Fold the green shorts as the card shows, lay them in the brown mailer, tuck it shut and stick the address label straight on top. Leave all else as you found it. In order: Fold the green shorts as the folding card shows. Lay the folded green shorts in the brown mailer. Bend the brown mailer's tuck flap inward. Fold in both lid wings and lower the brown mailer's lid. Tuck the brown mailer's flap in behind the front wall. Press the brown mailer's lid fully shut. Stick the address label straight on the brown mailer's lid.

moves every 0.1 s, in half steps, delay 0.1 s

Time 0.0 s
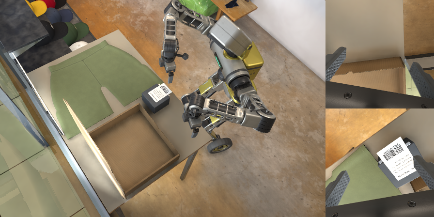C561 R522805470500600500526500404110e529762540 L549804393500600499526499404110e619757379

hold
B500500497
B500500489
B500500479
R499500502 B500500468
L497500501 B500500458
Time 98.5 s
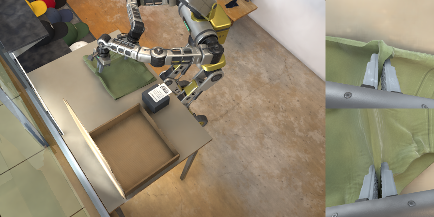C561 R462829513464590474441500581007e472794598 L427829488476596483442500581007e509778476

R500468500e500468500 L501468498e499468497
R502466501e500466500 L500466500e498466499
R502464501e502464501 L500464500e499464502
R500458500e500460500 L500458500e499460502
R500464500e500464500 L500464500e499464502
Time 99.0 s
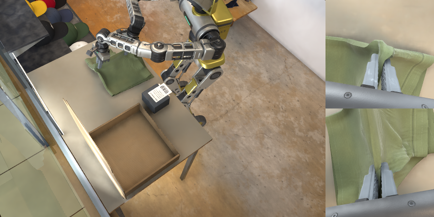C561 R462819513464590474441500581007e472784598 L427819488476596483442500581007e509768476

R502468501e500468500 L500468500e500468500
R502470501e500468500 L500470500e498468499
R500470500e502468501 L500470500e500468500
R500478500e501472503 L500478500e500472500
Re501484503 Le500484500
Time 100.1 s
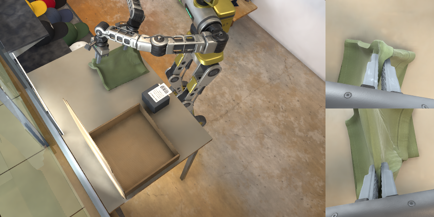C561 R462809513464590474441500581007e472773598 L427809488476596483442500581007e509757476

R502494501 L500494500
R502490501 L500490500
R504486501 L502486501
R504484501 L504482501
R506478502 L504478501
R505474504 L504474499500498500500
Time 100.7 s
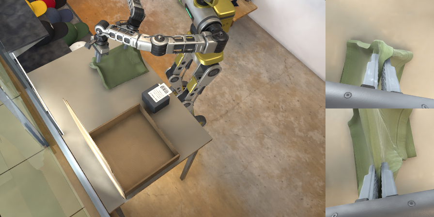C561 R462806513464590474441500581007e472772598 L428806488476596483442500581007e510755475

R505470504501498498500 L506472500
R505470504 L506470500500498500500
R507472505500498500500 L506472500500498500500
R507472505500496500500 L508472501500498500500
R505472504500496500500 L509472499500496500500
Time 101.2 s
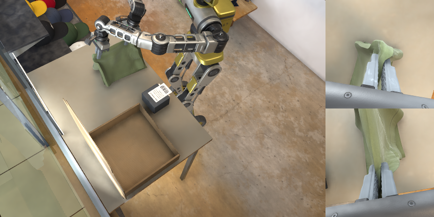C561 R464799514465590473440500580007e471768598 L429799489477596483441500580007e510752474

R505472504500496500500 L509472499
R506472506 L508472501500496500500
R506470506500496500500 L508472501500494500500
R506472506500494500500 L511472498500492500500
R506472508500490500500 L514472496500490500500
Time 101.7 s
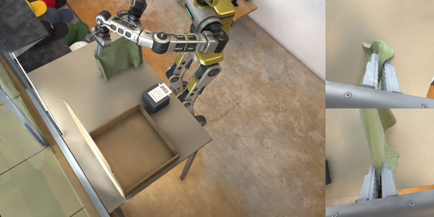C561 R465791516466590472437500578007e471765598 L432792489477596482438500578007e511748473

R503470510500486500500 L517472493500486500500
R502470511500482500500 L520472492498484499500
R500472513500478500500 L523472489498480499500
R499472515500476500500 L526470488500476500500
R497470514500474500500 L527472488500472500500
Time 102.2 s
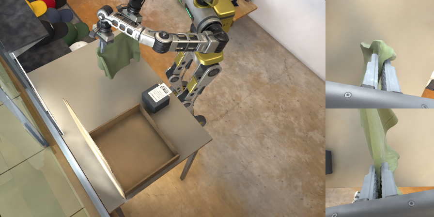C561 R466784518470590467426500568007e471762602 L437784487480596478428500569007e513744470

R495472513500472500500 L529474489500470500500e508478490
R495474513500472500500 L529474489500470500500
R493476513500472500500 L531476490500472500500
R494478511500472500500 L530476492500472500500
R493480508500472500500 L529480491501472498500
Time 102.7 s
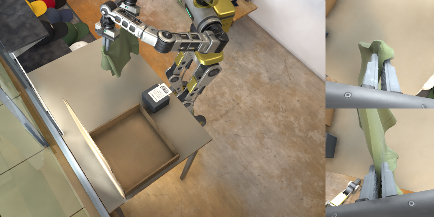C561 R465777522480590461412500547007e472760607 L445777484486596474412500548007e515739466

R493480508500474500500 L528482493501474498500
R494482506500476500500 L527484495498476499500
R494484506500476500500 L527484495498476499500e511480493
R492486506502476501500 L525484496500476500500e512472496
R492486506502478501500 L525484496500476500500e514470496
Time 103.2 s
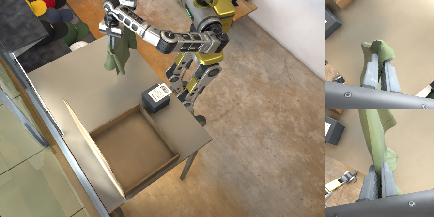C561 R463772523490590457403500524007e472760609 L452772482493596471403500525007e517735463

R492486504500478500500 L527486497500476500500e514472496
R491486501500476500500 L526486499500476500500e513474498
R491486501500476500500 L526488499501476498500e512472502
R491488501500476500500 L526488499501476498500e514472503
R489488500500476500500 L525488500500474500500e514474503
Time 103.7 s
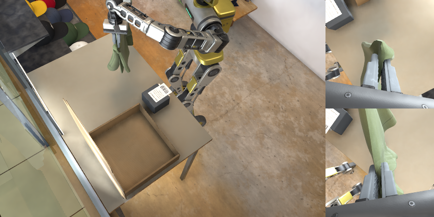C561 R460768524500590456400500502007e472759607 L459768482499596471400500503007e521728462

R489488500500476500500 L525490502500474500500e513480500
R490490499500478500500 L525490502500476500500e511480500
R491492497500478500500 L525490502498476499500e512478502
R491494497500478500500 L524492504500478500500e510482501
R492494497500480500500 L520496505500480500500
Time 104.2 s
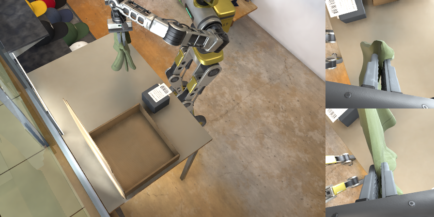C561 R458766524510590457402501480007e471757604 L466766482506596471402500480007e525721463

R492496497500484500500e500484494 L516496502501484498500
R494498498499488502500e501482503 L512496502501488498500
R496498501499492502500 L508498501500492500500
L504500501
R500498500 L500500500500498500500
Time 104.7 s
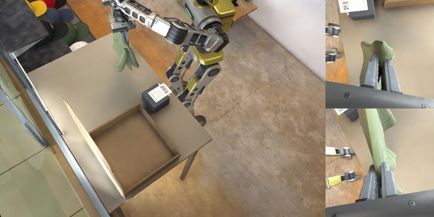C561 R456765523515590458406500466007e471755602 L470765483510596473405500467007e526720462

R500498500
hold
hold
hold
hold
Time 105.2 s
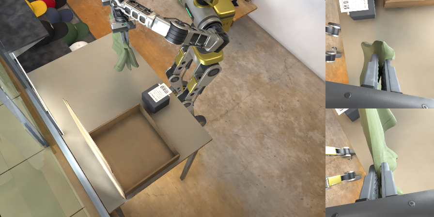C561 R456765523515590459406500466007e471755602 L470765483510596473406500467007e526720462

hold
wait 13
B501500501
B501500505
B500500511
B500500517
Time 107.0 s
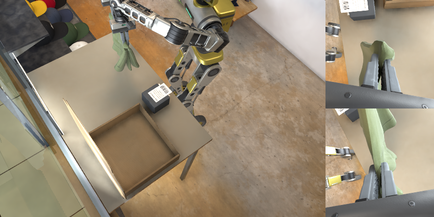C561 R456765522516590459406500465007e471755601 L470765482510596473406500466007e526720461

B500500524
L503500499 B500500530
R501500498 B500500536
B500500542
L501498498 B500500548
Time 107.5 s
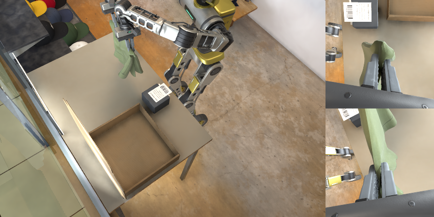C561 R459765509520590461411500455007e466755590 L478765471513596474410500456007e535720457

B500500553
B500500558
R500498500 B500500562
B500500566
L503500499 B500500570
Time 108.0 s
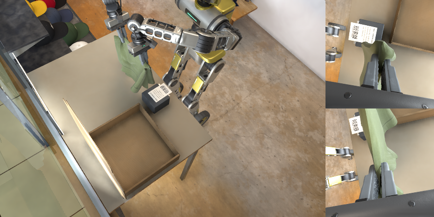C561 R470765484528590466423500437007e459755567 L496765451518596478422500438007e554720450

B500500574
B500500577
B500500580
R500498500 B500500582
B500500583
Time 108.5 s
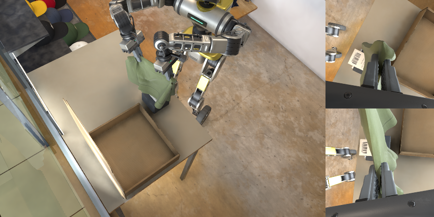C561 R492765457537590475444500417007e458755533 L527765432524596484443500418007e582720448

R502500501 B500500584
B500500584
B500500584
L502498501499498497500 B500500584
B500500584
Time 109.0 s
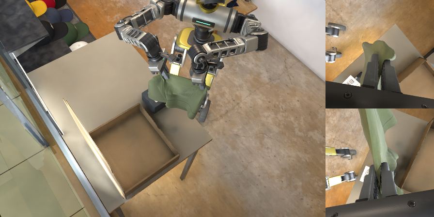C561 R525765435542590488473500404007e468755497 L565765423528596492472500404007e613720455

L500498500500498500500 B500500582
B500500580
B500500578
B500500575
B500500571
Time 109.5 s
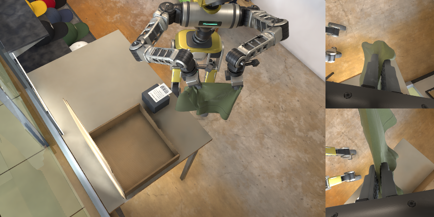C561 R561765424544590502503500400007e488755466 L603765426529596501503500400007e638720471

R497498501 B500500567
B500500564
B500500559
B500500554
L497500501 B500500549
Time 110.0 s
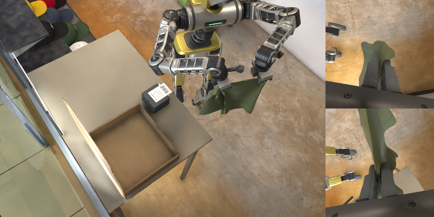C561 R590765425542590512528500404007e511755447 L631765436528596508527500404007e655720489

B500500544
R498498499 B500500538
B500500532
B500500526
R498500499 B500500519
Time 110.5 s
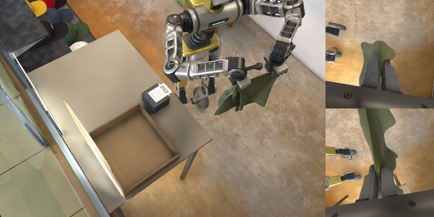C561 R608765428540590518542500409007e527755438 L647765445526596512541500409007e663720502

L498498499 B500500513
R496500499 B500500506
B504500502
B514500499
L501500496500500500500 B528500499
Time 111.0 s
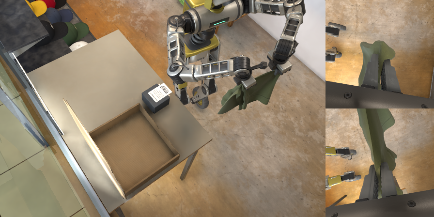C561 R612764428540590519544500410007e532755435 L650765447526596513544500410007e665720506

B541500499
L504504495 B552500500
R501500498 B558500499
B561500499
B560500499
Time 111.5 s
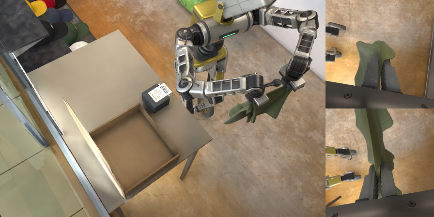C561 R623765405540590519544500410007e541755415 L661765423526596513544500410007e675720485

B556500499
B548500499
B538500500
B525500500
B511500499
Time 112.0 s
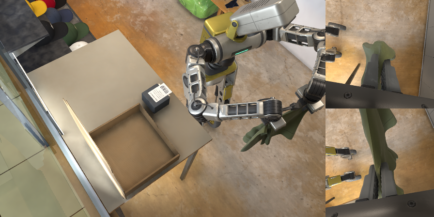C561 R634765380540590520544500410007e554755389 L673765399526596513544500410007e687720459

B503500495
B502500485
B505500473
R498500495 L499500496 B508500461
R497500497 B511500450
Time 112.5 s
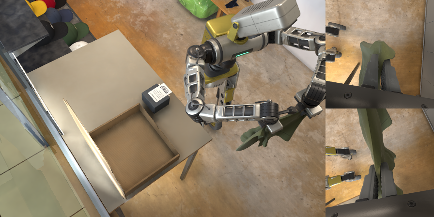C561 R629765376541590517539500408007e551755388 L668765392527596511538500408007e687720451

B513499440
L498500499 B514499433
R496500499 B515499428
L497500501500502500500 B516499425
B516499424
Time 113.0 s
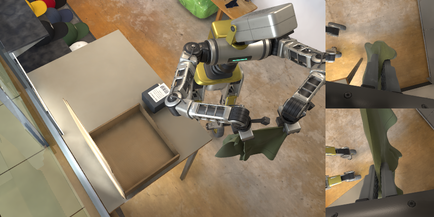C561 R600765366544590507515500401007e529755395 L643765372529596505515500401007e676720426

L500498500 B515499425
B515499428
B514499433
B512499440
L502500501 B510499449
